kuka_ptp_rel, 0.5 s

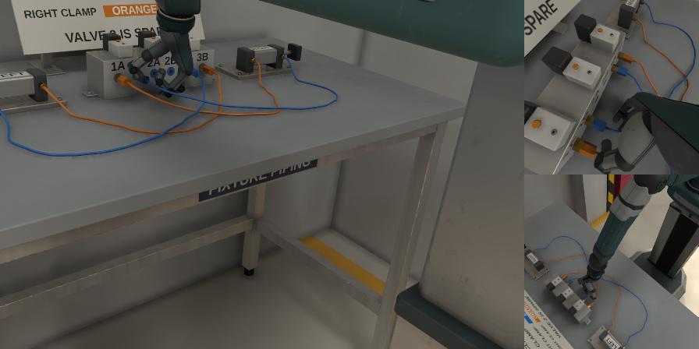R joints 8 72 82 13 99, 661 -54 29, 36 55 -75, -9 -78 -61, 23, tips 17 21 107, 16 73 108, 7 44 74. Torso joints 818. Camera -226 462 358, 66 -62 -43, -65 -76 9

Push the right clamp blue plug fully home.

PTP_REL {A1 1.73, A2 -8.02, A3 10.36, A4 -3.21, A5 -0.93}
GRIP(21.5)
